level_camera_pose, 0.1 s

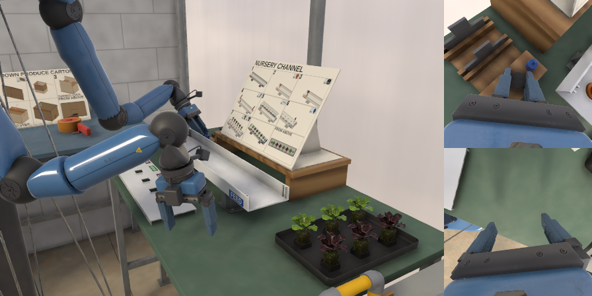R -77 412 679, 14 99 6, 92 -10 -38, 94. L -87 413 1396, 57 77 -28, -45 0 -90, 31. Base. Camera 1321, -1 33 95, 100 2 0
R481603420514599506592490462094 L478603599557577472455500410031 B500500500

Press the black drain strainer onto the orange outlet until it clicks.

L478599599557577472455500410000
